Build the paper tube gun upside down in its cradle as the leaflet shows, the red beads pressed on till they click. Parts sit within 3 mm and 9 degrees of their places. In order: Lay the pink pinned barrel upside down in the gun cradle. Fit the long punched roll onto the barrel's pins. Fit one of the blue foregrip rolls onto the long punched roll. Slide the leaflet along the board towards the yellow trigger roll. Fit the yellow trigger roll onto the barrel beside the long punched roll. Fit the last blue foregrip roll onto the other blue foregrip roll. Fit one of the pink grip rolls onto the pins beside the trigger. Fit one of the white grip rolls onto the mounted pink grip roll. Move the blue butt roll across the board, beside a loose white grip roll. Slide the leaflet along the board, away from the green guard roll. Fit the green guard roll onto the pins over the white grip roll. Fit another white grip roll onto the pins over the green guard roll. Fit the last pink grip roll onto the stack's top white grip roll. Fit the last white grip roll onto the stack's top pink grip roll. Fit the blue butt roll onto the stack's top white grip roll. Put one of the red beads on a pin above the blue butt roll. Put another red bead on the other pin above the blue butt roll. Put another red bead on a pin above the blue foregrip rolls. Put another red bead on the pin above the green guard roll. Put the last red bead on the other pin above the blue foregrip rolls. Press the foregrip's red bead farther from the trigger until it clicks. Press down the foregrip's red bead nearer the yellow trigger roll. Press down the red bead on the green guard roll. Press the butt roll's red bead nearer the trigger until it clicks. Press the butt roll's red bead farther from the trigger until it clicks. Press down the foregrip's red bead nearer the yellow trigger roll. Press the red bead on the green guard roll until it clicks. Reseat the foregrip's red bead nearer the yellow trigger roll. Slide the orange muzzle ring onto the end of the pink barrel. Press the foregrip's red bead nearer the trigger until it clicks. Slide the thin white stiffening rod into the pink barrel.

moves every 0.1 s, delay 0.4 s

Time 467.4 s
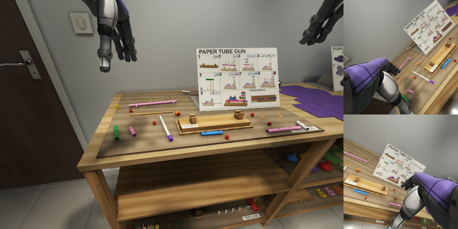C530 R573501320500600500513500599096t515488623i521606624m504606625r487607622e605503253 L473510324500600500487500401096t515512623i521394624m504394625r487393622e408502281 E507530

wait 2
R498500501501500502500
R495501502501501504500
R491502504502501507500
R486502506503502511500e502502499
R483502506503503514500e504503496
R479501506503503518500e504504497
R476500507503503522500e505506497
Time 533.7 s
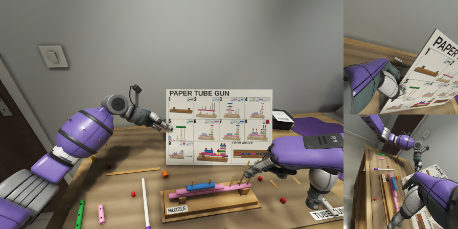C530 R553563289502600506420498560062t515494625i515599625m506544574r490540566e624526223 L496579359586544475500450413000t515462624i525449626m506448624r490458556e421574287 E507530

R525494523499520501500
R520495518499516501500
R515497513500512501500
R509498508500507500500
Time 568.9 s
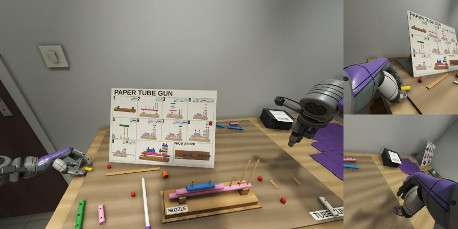C530 R609580342500600500579500561027t515526624i524568625m506568625r490540566e612524255 L416608335572569502483520403011t515472624i515435626m506456574r490460566e378558241 E507530

L500501500
hold
hold
hold
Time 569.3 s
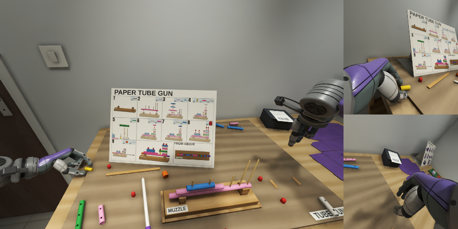C530 R609580342500600500579500561027t515526624i524568625m506568625r490540566e612524255 L417608335572569502484520403011t515472624i515435626m506456574r490460566e378561241 E507530

L501500500t500495500i501505500
Lt500494500i501506500
Li501506500
Lt500495500i500506500
Lt500495500i500506500
Lt501498499i500503499
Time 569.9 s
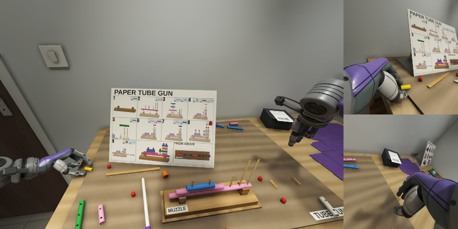C530 R609580342500600500579500561027t515526624i524568625m506568625r490540566e612524255 L417609335572569502484520403008t515469625i516438626m506456574r490460566e378561241 E507530

Lt501494498i501506498m500500499r500500499
Lt501492497i501507497m500500497r500500497
Lt502494498i501504498
Lm500500497r500500497
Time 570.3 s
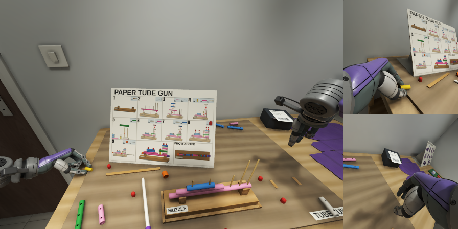C530 R609580342500600500579500561027t515526624i524568625m506568625r490540566e612524255 L417609335572569502483520403003t514467625i516442627m506456574r490460566e378561241 E507530

Lm500500497r500499497
Lt501495499m500500497
hold
hold
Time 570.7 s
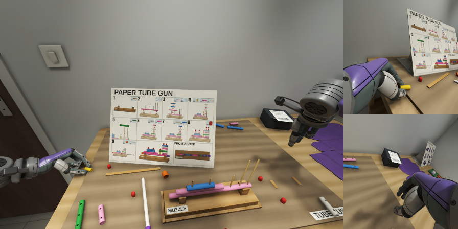C530 R609580342500600500579500561027t515526624i524568625m506568625r490540566e612524255 L417609335572569502483520403002t514466624i516443626m507456572r490460563e378561241 E507530

L501499500
L501497500
L500495500
L500493500e500501498
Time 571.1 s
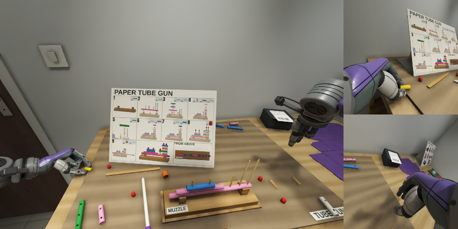C530 R609580342500600500579500561027t515526624i524568625m506568625r490540566e612524255 L417609335572569502483520403002t514466624i516443625m507456569r490459561e378561241 E507530

L500491500e500501497
L501490500e499498498
L505485503500500501500e497491500
L509481505499498504500
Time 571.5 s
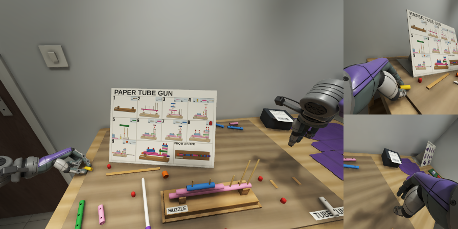C530 R609580342500600500579500561027t515526624i524568625m506568625r490540566e612524255 L417607335572569502483520403002t514466624i516443625m507456568r490459561e378560241 E507530

L510479507499495510500
L510479507499492516500
L508483506498491519500
L506486506497490520500e500442513
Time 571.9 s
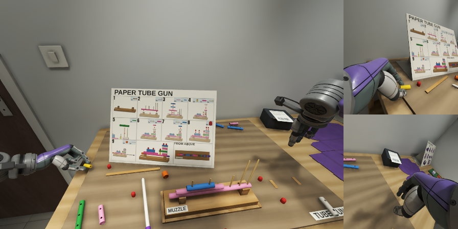C530 R609580342500600500579500561027t515526624i524568625m506568625r490540566e612524255 L418603335572569502484520403002t514466624i516443625m507456568r490459561e378559240 E507530

L505489506498491518500e507445518
L504491506498493514500e514438522
L503494504497494512500t502495499i500504499e528427533
L505495502496495512500e525447525
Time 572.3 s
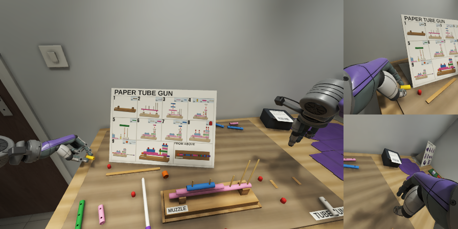C530 R609580342500600500579500561027t515526624i524568625m506568625r490540566e612524255 L421596338557582506490515402002t514466624i516443625m507456568r490459561e374539243 E507530

L505495503497495512500e512481513
L502495505497493512500e500503503
L500494505497492512500
L501494505496492514500
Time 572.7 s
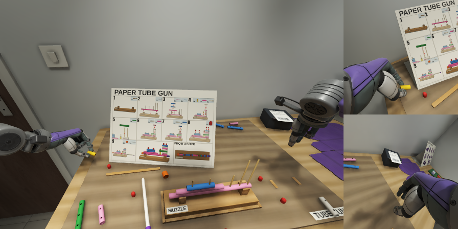C530 R609580342500600500579500561027t515526624i524568625m506568625r490540566e612524255 L422592340536593508497510401002t514466624i516443625m507456568r490459561e380513252 E507530

L504493506495493515500
L504494505495494513500
L502496504496495510500
hold
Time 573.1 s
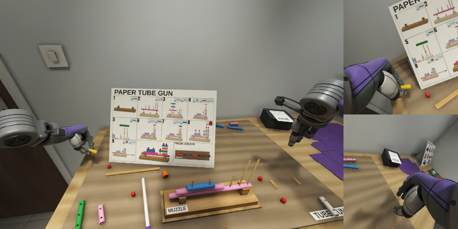C530 R609580342500600500579500561027t515526624i524568625m506568625r490540566e612524255 L423591341520598505504505400002t515466624i516443626m507456568r490459561e384509256 E507530

L500500500
hold
hold
hold
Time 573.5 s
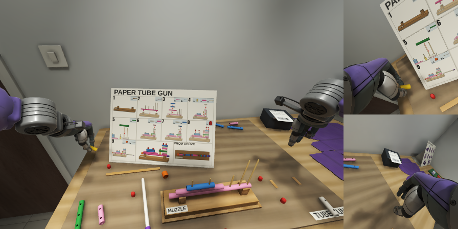C530 R609580342500600500579500561027t515526624i524568625m506568625r490540566e612524255 L423588343501600500513500401002t515466624i516443626m507456568r490459561e391501264 E507530

B500498502
B500495505
B499491509
Lt500495499 B499487512
B499484514
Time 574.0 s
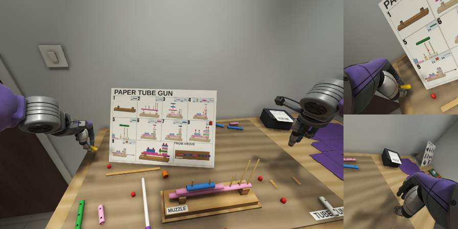C530 R609580342500600500579500561027t515526624i524568625m506568625r490540566e612524255 L423588343500600500514500401002t515466624i516443626m507456568r490459561e392501264 E507530

B499482517
B498479520
B498476523
B498473525
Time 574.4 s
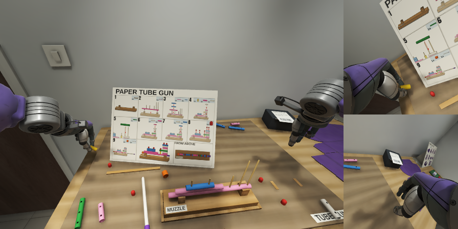C530 R609580342500600500579500561027t515526624i524568625m506568625r490540566e612524255 L423588343500600500513500401002t515466625i516443626m507456568r490459561e392501264 E507530

B498471528
B498468530
B498466532
B498464534
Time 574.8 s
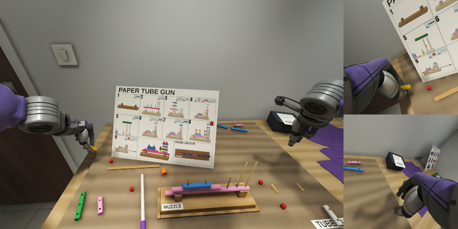C530 R609580342500600500579500561027t515526624i524568625m506568625r490540566e613524255 L423588343500600500513500401002t515466625i516443626m507456568r490459561e392501264 E507530

B498462536
B498461537
B498460538
B498459539
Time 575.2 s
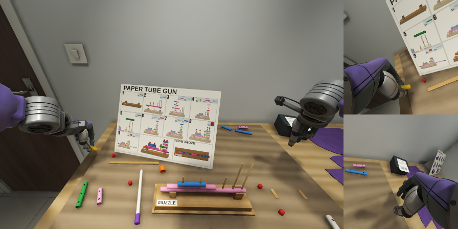C530 R609580342500600500579500561027t515526624i524568625m506568625r490540566e612524255 L423588343500600500513500401002t515466625i516443626m507456568r490459561e392501264 E507530

B498459539
B498458540
B498458540
B498458540
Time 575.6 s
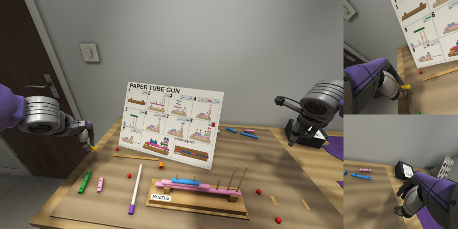C530 R609580342500600500579500561027t515526624i524568625m506568625r490540566e612524255 L423588343500600500513500401002t515466625i516443626m507456568r490459561e392501264 E507530

B498459538
B497460538
B497461537
B498462536
